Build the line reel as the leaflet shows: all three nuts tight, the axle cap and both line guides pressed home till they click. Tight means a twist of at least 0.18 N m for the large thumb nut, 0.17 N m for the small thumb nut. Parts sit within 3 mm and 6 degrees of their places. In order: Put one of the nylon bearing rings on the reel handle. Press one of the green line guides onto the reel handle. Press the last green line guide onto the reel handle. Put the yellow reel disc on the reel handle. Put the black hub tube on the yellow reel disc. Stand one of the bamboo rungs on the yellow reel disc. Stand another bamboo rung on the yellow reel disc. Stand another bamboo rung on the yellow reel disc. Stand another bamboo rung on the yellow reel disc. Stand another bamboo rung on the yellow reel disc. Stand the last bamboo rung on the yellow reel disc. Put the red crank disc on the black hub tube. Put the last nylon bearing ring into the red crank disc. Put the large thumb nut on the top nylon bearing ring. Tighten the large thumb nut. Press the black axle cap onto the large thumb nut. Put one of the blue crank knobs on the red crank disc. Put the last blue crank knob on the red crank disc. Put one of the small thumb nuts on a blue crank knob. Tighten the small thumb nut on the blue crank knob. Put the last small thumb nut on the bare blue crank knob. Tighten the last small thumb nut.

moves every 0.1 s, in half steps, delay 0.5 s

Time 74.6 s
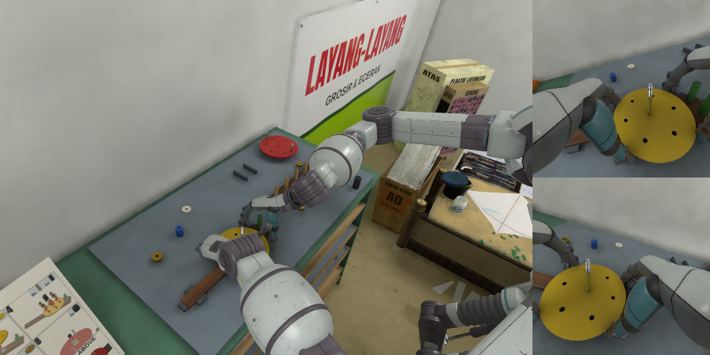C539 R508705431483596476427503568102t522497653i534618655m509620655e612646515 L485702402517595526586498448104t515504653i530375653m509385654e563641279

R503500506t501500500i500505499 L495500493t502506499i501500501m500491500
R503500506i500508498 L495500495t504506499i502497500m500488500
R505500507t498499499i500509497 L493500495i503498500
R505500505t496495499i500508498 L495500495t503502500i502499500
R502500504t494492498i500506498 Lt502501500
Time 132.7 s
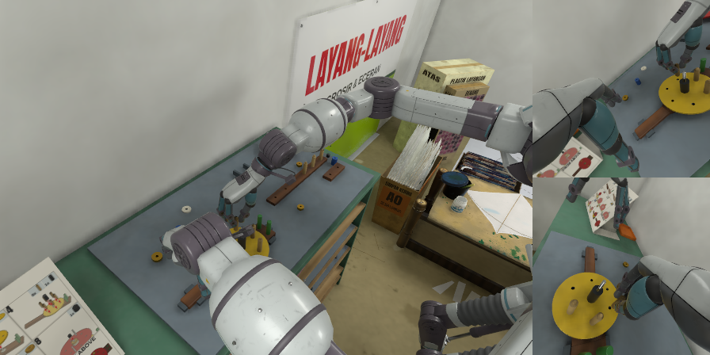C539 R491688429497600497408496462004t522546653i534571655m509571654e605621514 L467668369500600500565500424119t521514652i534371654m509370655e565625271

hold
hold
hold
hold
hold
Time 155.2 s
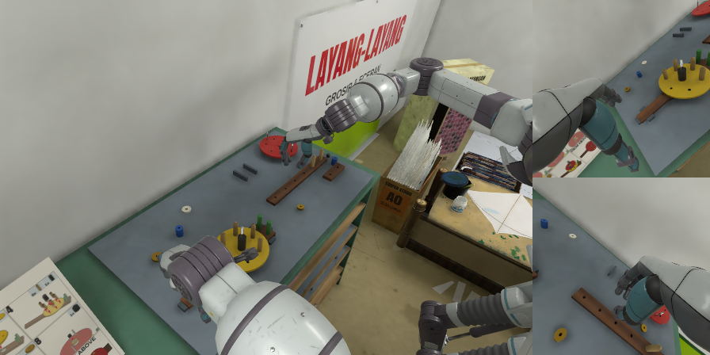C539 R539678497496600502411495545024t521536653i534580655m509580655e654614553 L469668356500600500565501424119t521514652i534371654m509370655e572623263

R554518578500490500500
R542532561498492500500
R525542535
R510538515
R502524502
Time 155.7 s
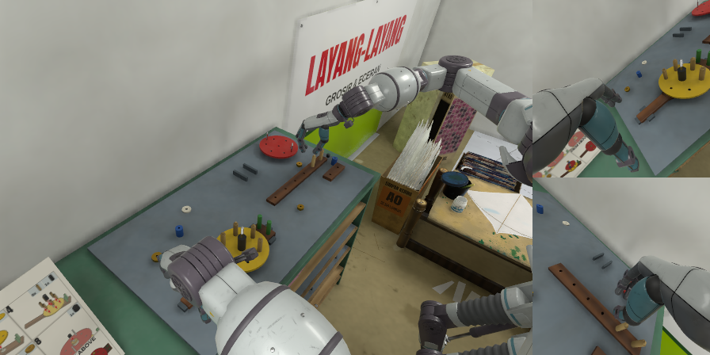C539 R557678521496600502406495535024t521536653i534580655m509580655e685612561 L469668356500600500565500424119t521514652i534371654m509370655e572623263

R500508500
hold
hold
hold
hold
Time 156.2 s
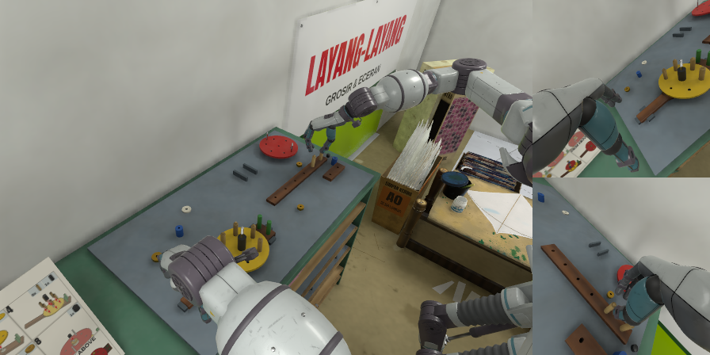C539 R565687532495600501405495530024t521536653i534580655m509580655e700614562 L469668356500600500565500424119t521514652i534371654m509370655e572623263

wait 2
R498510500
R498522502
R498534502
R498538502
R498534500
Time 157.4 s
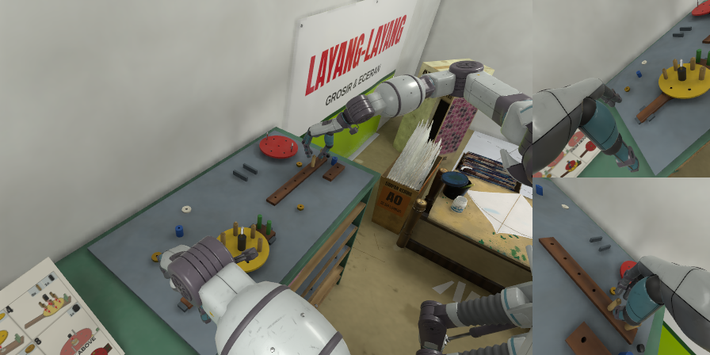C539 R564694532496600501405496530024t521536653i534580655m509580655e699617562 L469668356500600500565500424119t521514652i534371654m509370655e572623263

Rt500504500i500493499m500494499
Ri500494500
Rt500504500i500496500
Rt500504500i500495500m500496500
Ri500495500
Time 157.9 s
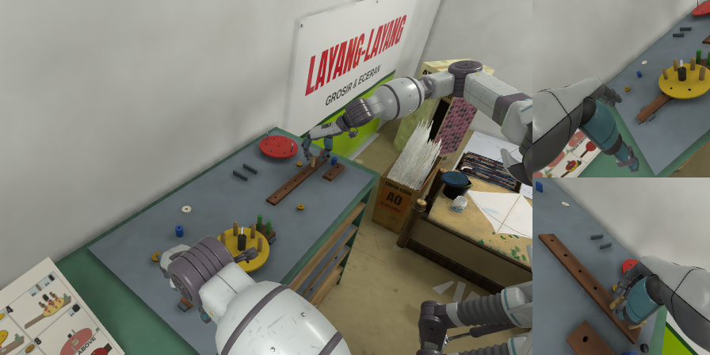C539 R564697532495600501405495530024t521536653i534580655m509580655e698617562 L469668356500600500565500424119t521514652i534371654m509370655e572623263

Rt500504500i500495500m500496500
Rt500501500i499499500m500496500
Rt500499500m500496500
Rm500496500
Rt501501499i500498499m500501500
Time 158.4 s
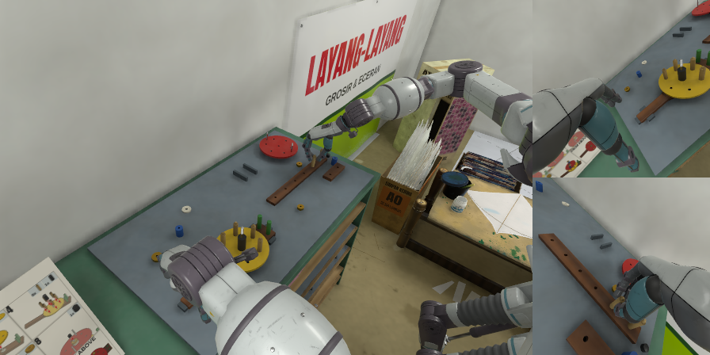C539 R564697532495600501405495530010t521542653i534572655m509573654e698617562 L469668356500600500565500424119t521514652i534371654m509370655e572623263

Rt501506499i500497499m500501500
Rt501509498i500496499m500500499
Rt501506499i499497499
Rt501504499
Rt501504499
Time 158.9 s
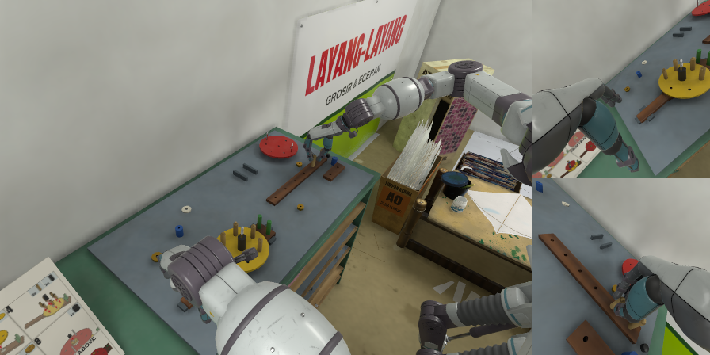C539 R564697532495600501405495530008t521541653i533570655m509568654e698617562 L469668356500600500565500424119t521514652i534371654m509370655e572623263

Rt501505499i499495499m500498500
hold
hold
Rt501506498m500498499
hold
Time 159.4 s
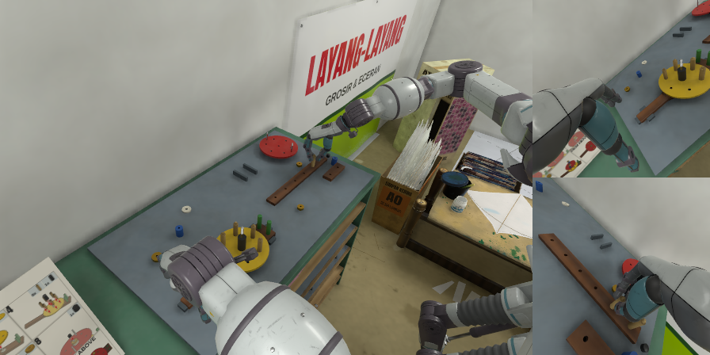C539 R564697532495600501405495530005t521544653i534570655m509569654e698617562 L469668356500600500565500424119t521514652i534371654m509370655e572623263

hold
hold
hold
hold
hold
hold
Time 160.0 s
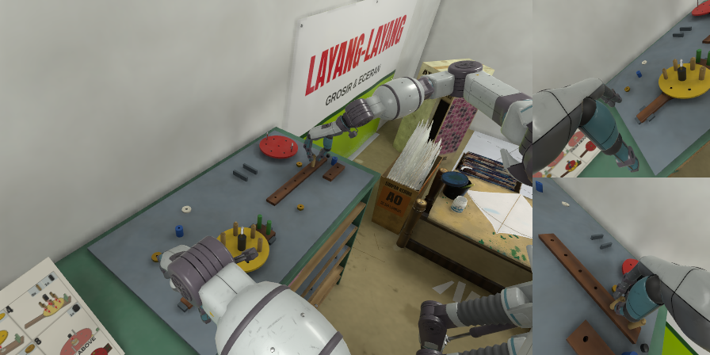C539 R564697532495600501405495530005t521544653i534570655m509568654e698617562 L469668356500600500565500424119t521514652i534371654m509370655e572623263

R500482500
R500460500
R500430498i499495498
R497408494
R493392489t501507498
R487394479t501508498i499494498m500498499e484466500
R477408465t501509498
R467428448
R457458429m500497499
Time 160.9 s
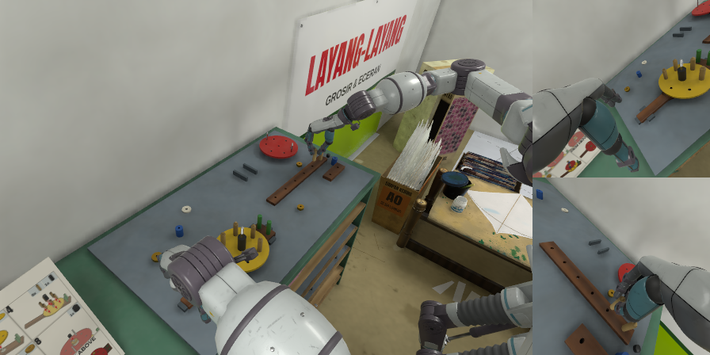C539 R564686532495600501405495530004t521544653i534569655m509568654e699615562 L469668356500600500565500424119t521514652i534371654m509370655e572623263

R447484414502500498500e408490491
R442500407e395492485
R439500403e395496481
R441500403e401496478
R443500402e400496472
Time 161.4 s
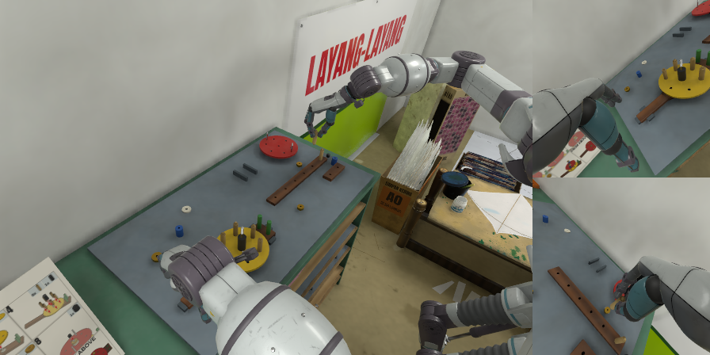C539 R558662523495600501405495530004t520545653i534569655m509568654e694608562 L469668356500600500565500424119t521514652i534371654m509370655e572623263

R441498403e399496466
R441502403e398498460
R441502403e400500456
R441502403e401498450
R441500403e404496446
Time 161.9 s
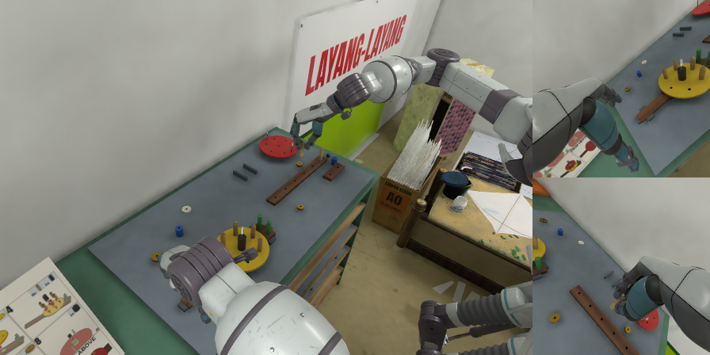C539 R543662497496600501405496530004t520545653i534569655m509568654e668606558 L469668356500600500565500424119t521514652i534371654m509370655e572623263

R441496403e405496437
R443500402e411500437
R441500403e415500432
R441502403e418500428
R441498403e422498423
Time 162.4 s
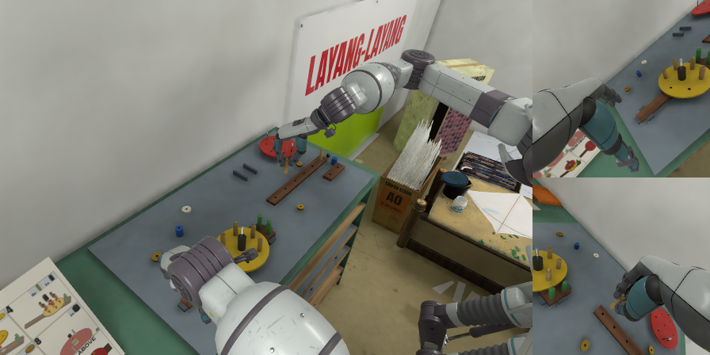C539 R527662471497600501405496530004t520545653i534569655m509568654e640605546 L469668356500600500565500424119t521514652i534371654m509370655e571623263

R443500402t503508498e425500419
R443500402e429502414
R441498403e437500415
R442502405e440502411
R444508408e447506412
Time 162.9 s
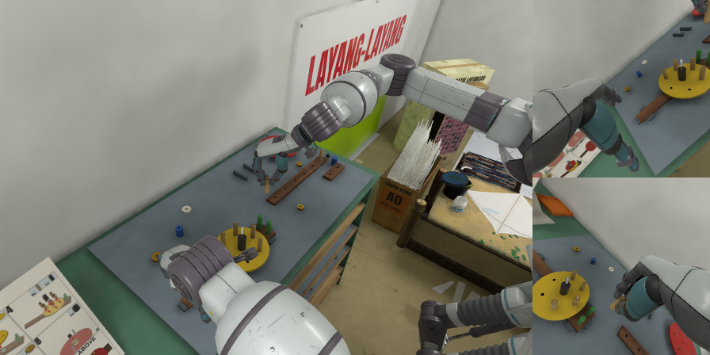C539 R512662445497600501405497530004t520545653i534569655m509568654e616605528 L469668356500600500565500424119t521514652i534371654m509370655e572623263

R449520416e453514415
R461550434e465530432
R472578453e478544450
R483598474e488554469
R490600487e496554484
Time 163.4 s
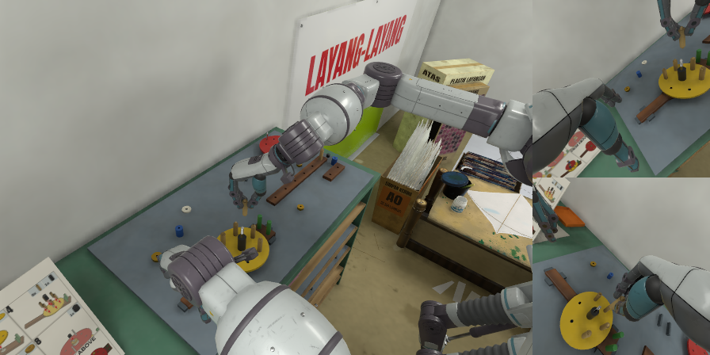C539 R496662419497600501405497530004t521544653i534569655m509567654e597605504 L469668356500600500565500424119t521514652i534371654m509370655e572623263

R498580498e501544496
R500552502e502530500
R500526502
hold
hold
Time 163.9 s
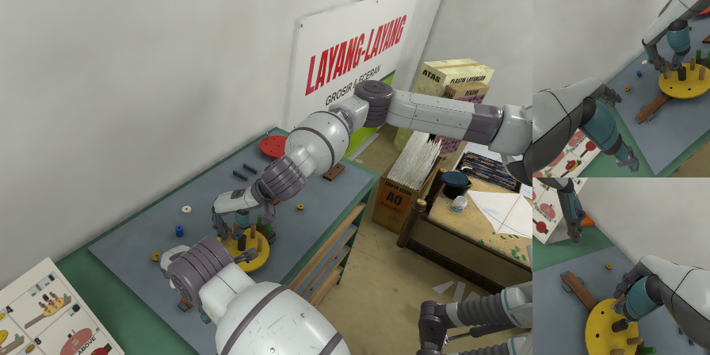C539 R488680405497600502405497530004t521544653i534570655m509567654e588613487 L469668355500600500565500424119t521514652i534371654m509370655e572623263

hold
hold
hold
hold
hold
hold
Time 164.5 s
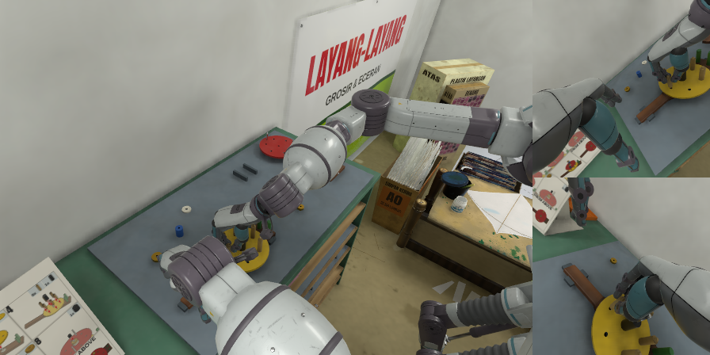C539 R488689405496600501405496530004t521544653i534570655m509567654e588620485 L469668356500600500565500424119t521514652i534371654m509370655e572623263

hold
hold
R502504500500500502500
R504508499
R504510499
R500508500502500500500
R500508500
R500510500
R500508500
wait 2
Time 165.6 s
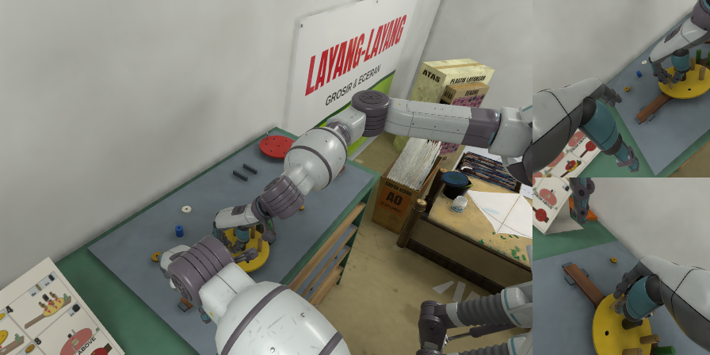C539 R488691405495600502405495530004t521544653i534570655m509567654e589621486 L469668356500600500565500424119t521514652i534371654m509370655e572623263

hold
Rt501505498i499496498m500499499
Rt500501500i500499500m500499500
Rt500499500i500501500m500501500
hold
Rt500499500i500501500m500501500
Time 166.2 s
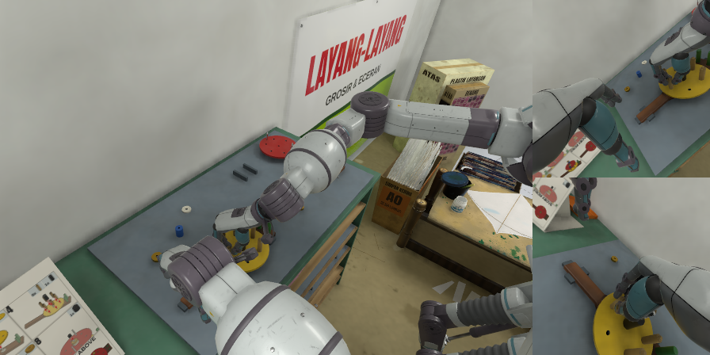C539 R488692405496600502405495530004t521544653i534570655m509567654e589622485 L469668356500600500565500424119t521514652i534371654m509370655e572623263

Ri500501500m500502500
Rt500496500i500504500m500505500
Rt500493500i500510499m500511500
Rt500493500i499509499m500511500
Rt500496500i499505500m500507500
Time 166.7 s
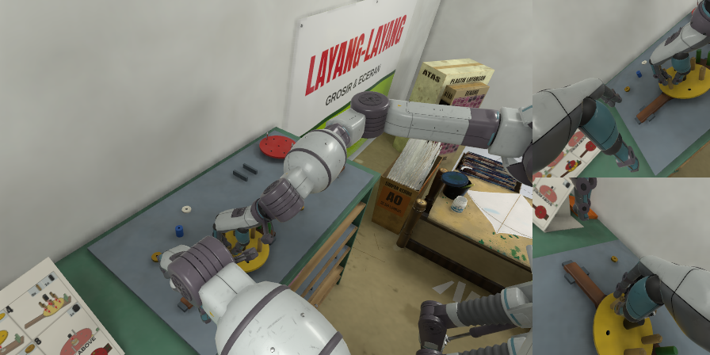C539 R488692405496600502405495530007t521543653i534571655m509568654e589622485 L469668356500600500565500424119t521514652i534371654m509370655e572623263

Rt500499500m500502500
hold
Ri500499500
hold
hold
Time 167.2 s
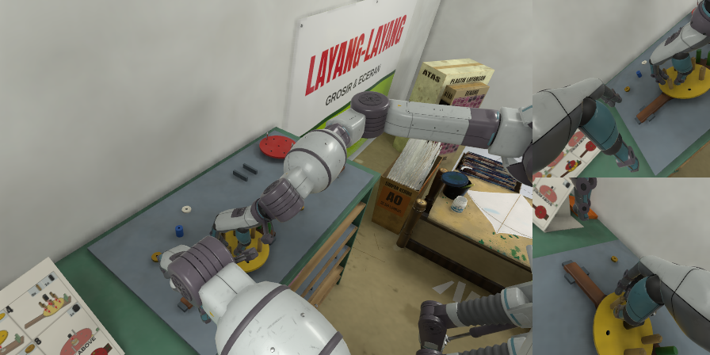C539 R488692405496600502405495530024t521536653i534580654m509579654e589622485 L469668356500600500565500424119t521514652i534371654m509370655e572623263

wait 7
R500482500
R500460502
R505434509e504460516
R515424520e510452529
R528432547500498500500e521458554
R545460569500496498500e536476578
R553480588498496498500e550486594
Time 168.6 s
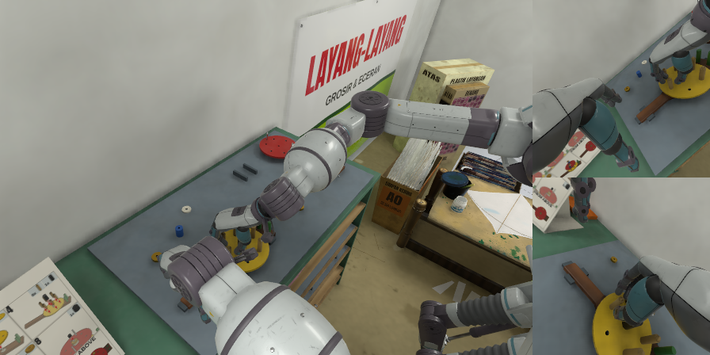C539 R488690405496600502405495530024t521536653i533580655m509580654e589621485 L469668356500600500565500424119t521514652i534371654m509370655e572623263

R557492598e561492601
R559500599500496498500e565496597
R561502597e570498594
R561500597500496498500e574496587
R561500597e577496583
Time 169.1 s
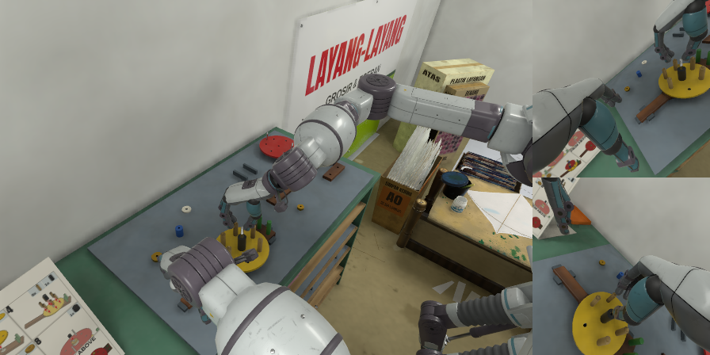C539 R496675416495600502404495528024t521536653i533580655m509580654e593612497 L469668355500600500565501424119t521514652i534371654m509370655e572623263

R559502597500496498500e583498580
R559502597e586498576
R559500597500498498500e590496571
R561502597500496498500e595496569
R561502597e599498564
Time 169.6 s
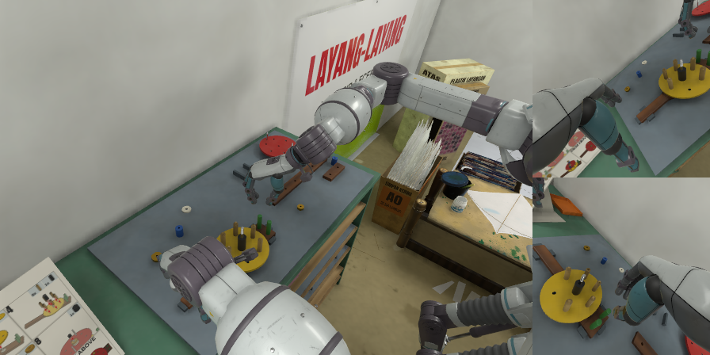C539 R511674442495600502403494525024t521536653i533580655m509580654e611610522 L469668355500600500565501424119t521514652i534371654m509370655e572623263

R561500597500498498500e600498556
R559500597498496498500e605498551
R559500597e604496545
R560504595500498498500e606498541
R560500595500496500500e603498531
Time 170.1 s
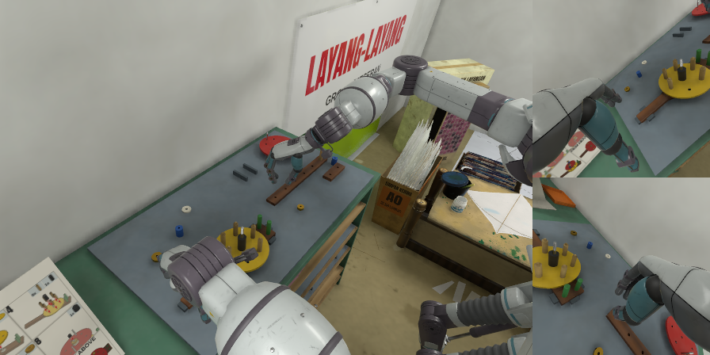C539 R527675468495600502403495522024t521536653i533580655m509580654e634610543 L469668356500600500565500424119t521514652i534371654m509370655e572623263

R558496595500496500500e608496529
R561500597500496498500e606498523
R559500597e603498517
R559500597500498498500e600502512
R558500595500496500500e596496506
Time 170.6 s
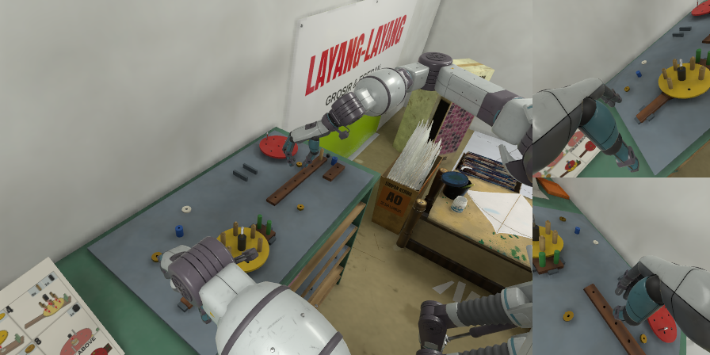C539 R543675494495600501402495519024t521536653i533580655m509580654e662609556 L469668356500600500565500424119t521514652i534371654m509370655e572623263

R558502595
R558504595500498500500
R556510592498496498500
R546534575
R533552554500498500500
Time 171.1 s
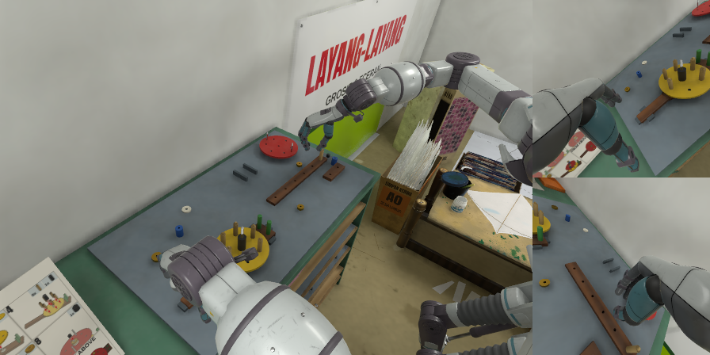C539 R559674520495600501401495516024t521536653i533580655m509580654e690609562 L469668356500600500565501424119t521514652i534371654m509370655e572623263

R518556528
R505546509
R500526500
hold
hold
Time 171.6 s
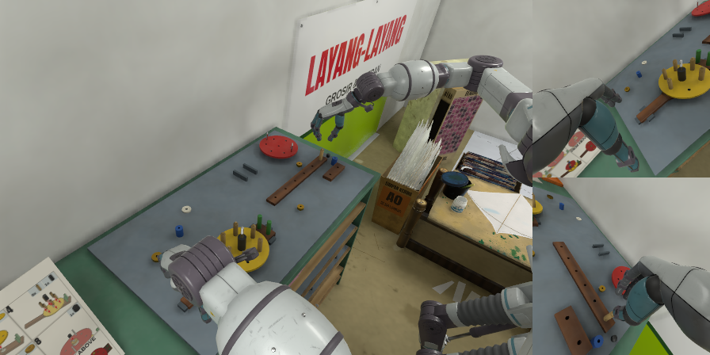C539 R573679543495600500401495513024t521536653i533580655m509580654e712610561 L469668356500600500565501424119t521514652i534371654m509370655e572623263

hold
hold
hold
hold
R500510500
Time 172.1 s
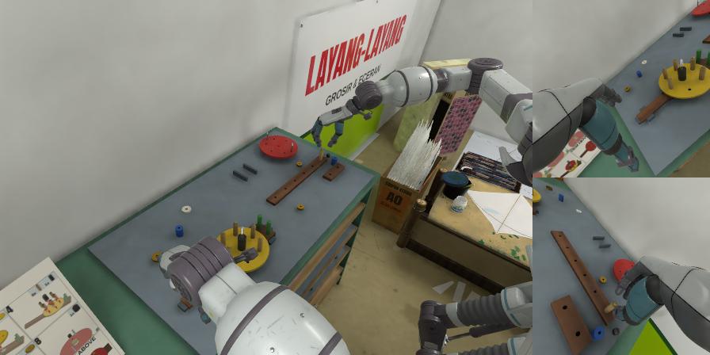C539 R574687545495600500401495513024t521536653i533580655m509580654e714612561 L469668356500600500565500424119t521514652i534371654m509370655e572623263

R498522500e494498501
R498534500
R498536502
R500536500
R500526500
R500514500
hold
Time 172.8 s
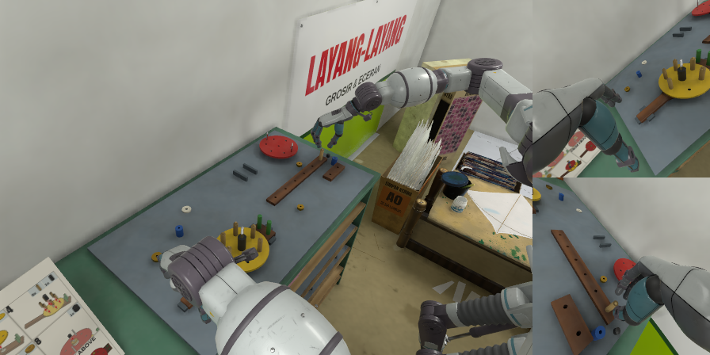C539 R574689545495600500401495513024t521536653i533580655m509580654e714612561 L469668355500600500565500424119t521514652i534371654m509370655e572623263

hold
Rt500502500i500498500m500499501
Rt500505500i500495500m500496501
Ri500494500
Rt500505500i500494500m500494500
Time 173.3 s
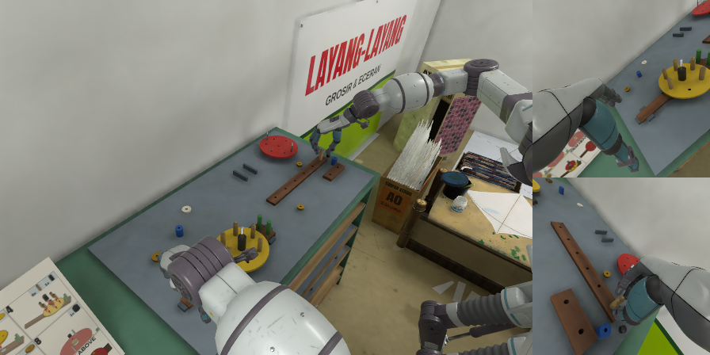C539 R574697545495600500401495513024t521536653i533580655m509580654e712614561 L469668356500600500565500424119t521514652i534371654m509370655e572623263

Rt500504500i500494500m500494500
Rt500504500i500494500m500494500
Rt500504500i500494500m500494500
Rt501500500i500499499m500494499
Rt501501499i500497499m500499499
Rt501506498i499496498m500499498
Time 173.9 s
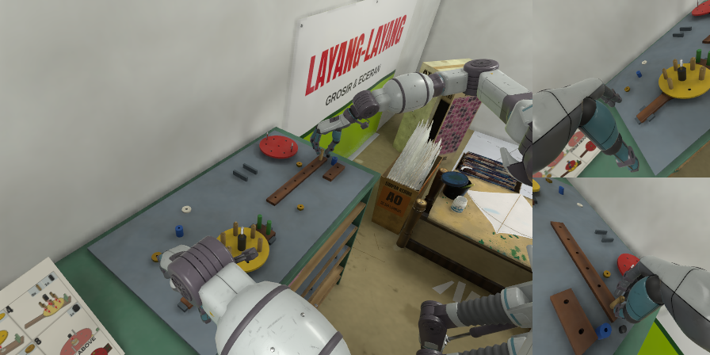C539 R574697545495600500401495513014t521540653i534574655m509576655e712614561 L469668356500600500565500424119t521514652i534371654m509370655e572623263

Rt500509498i499495499m500499499
Ri499496499m500497499
hold
hold
Rt501507498
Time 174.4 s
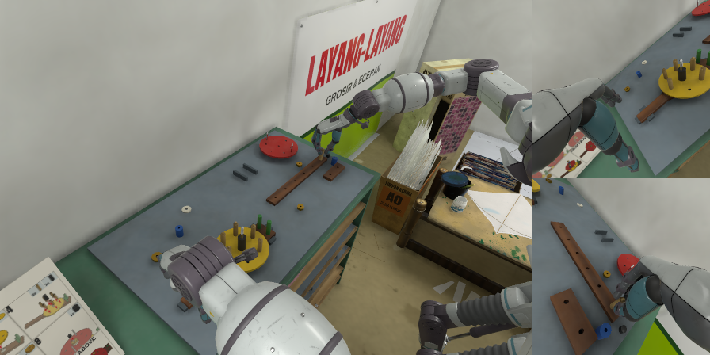C539 R574697545495600500401495513007t522542654i534569655m509568655e712614561 L469668356500600500565500424119t521514652i534371654m509370655e572623263

hold
hold
hold
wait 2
R500482500
R500462498
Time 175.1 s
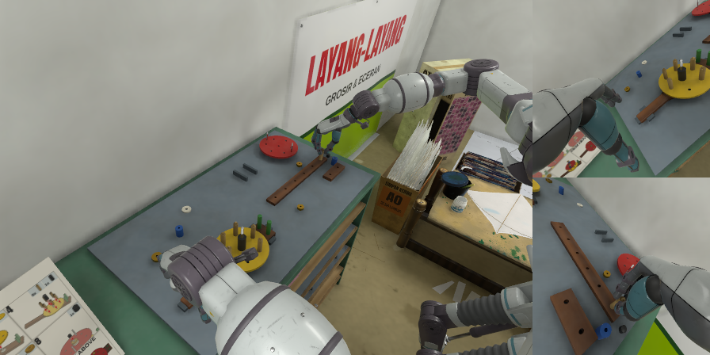C539 R574697545495600500401495513004t521544653i534569655m509569655e712614561 L469668356500600500565500424119t521514652i534371654m509370655e572623263

R495432491
R490414481
R479408460e482476502
R470420439500500498500e464474505
R458440421t501508497i499495498
R452462409t501509497m499496498
R448478404i499494498
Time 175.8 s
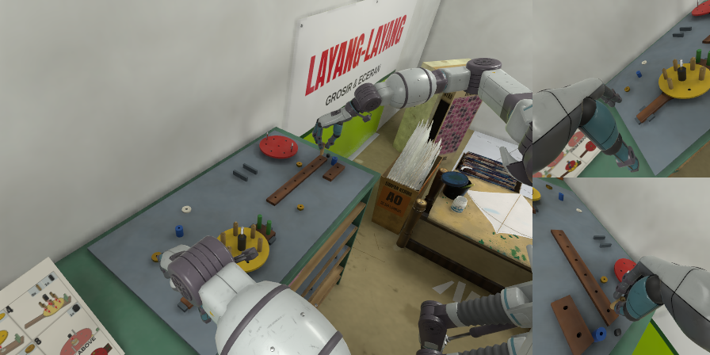C539 R574686544495600500401495513004t521544653i534569655m509569655e713613561 L469668356500600500565500424119t521514652i534371654m509370655e572623263

R449492400
R449498400e406494494
R449498400e402490488
R449498400e401494484
R449500400e401500480
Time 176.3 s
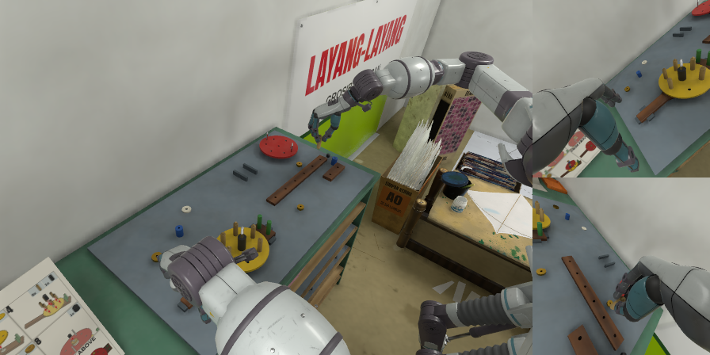C539 R564670525495600500401495513004t521545653i534568655m509569654e702608562 L469668355500600500565500424119t521514652i534371654m509370655e572623263

R449500400e398500475
R449500400e395498469
R449500400e399498464
R449502400e398500458
R447498400e397498451
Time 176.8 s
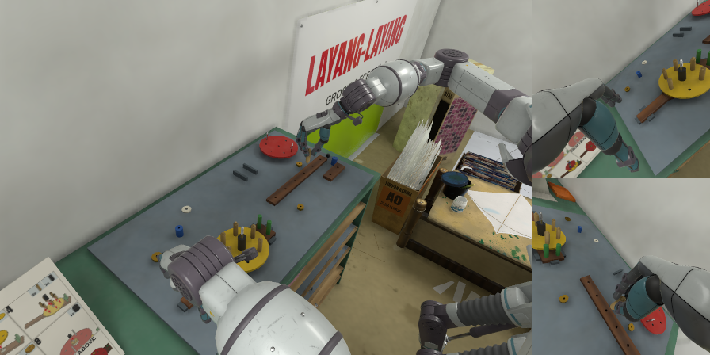C539 R550669498496600500401496513003t521545653i534568655m508569654e677607560 L469668356500600500565500424119t521514652i534371654m509370655e572623263

R451504399e401504448
R449496400e406500445
R449502400e408502439
R447498400e411500435
R449498400e415500430
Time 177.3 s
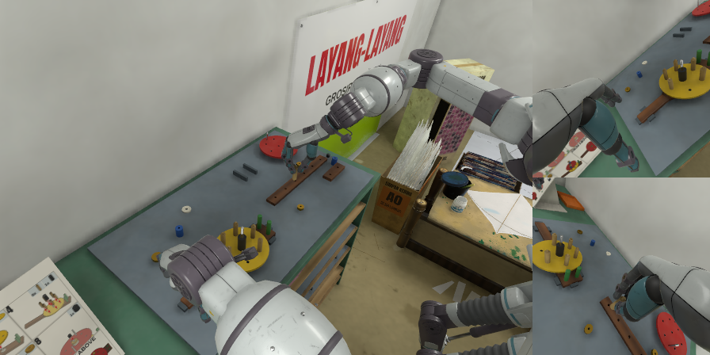C539 R536669471496600500401496513003t521545653i534568655m508569654e650606551 L469668356500600500565500424119t521514652i534371654m509370655e572623263

R451500399e418502426
R449500400e422502421
R449506400e425506417
R449512402e431510416
R452524405e437516413
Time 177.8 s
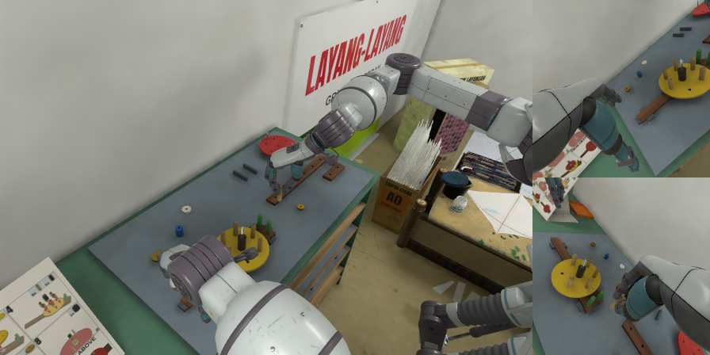C539 R523669444496600500401496513003t521545653i534568655m508569654e624606535 L469668356500600500565500424119t521514652i534371654m509370655e572623263

R455540411e445526418
R465562430e459538433
R476578453e474546451
R487568477
R497550492
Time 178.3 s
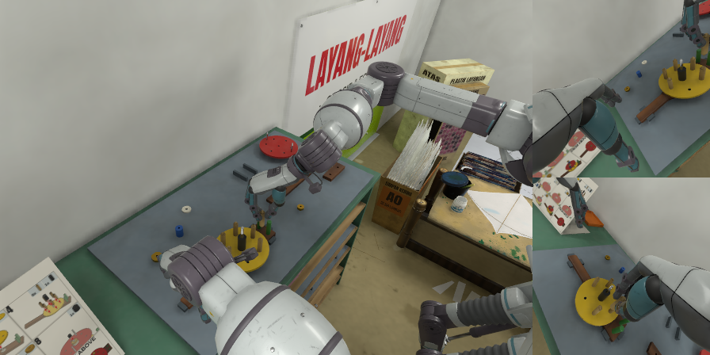C539 R509671417497600500401497513003t521545653i534568655m508569654e603607513 L469668356500600500565500424119t521514652i534371654m509370655e572623263

R500526502
hold
hold
hold
hold
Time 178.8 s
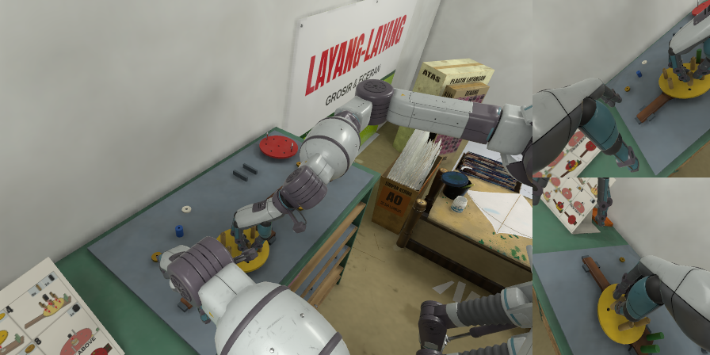C539 R502687403497600500401497513003t521545653i534568655m508569654e593616497 L469668355500600500565500424119t521514652i534371654m509370655e572623263

hold
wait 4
R500502500
R500506498
R498510498
R498508498
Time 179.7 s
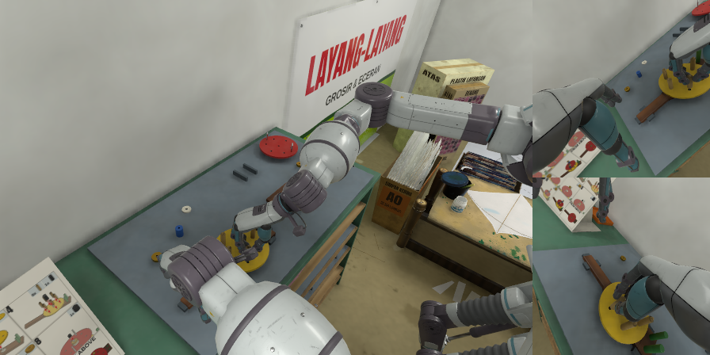C539 R502689403496600500401496513003t521545653i534568655m508569654e593619497 L469668356500600500565500424119t521514652i534371654m509370655e572623263

R500506500
R500508500
R500512500
hold
Rt502509498i498494498
hold
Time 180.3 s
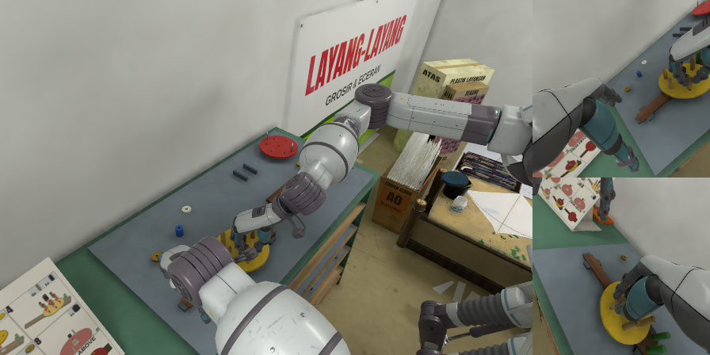C539 R502691403496600500401496513003t521545653i534568655m508569654e593620496 L469668356500600500565500424119t521514652i534371654m509370655e572623263

hold
Rt502508498m500497499
Rt501503499i499497499m500499499
Rt500499500i501500500m500501500
Ri500501500
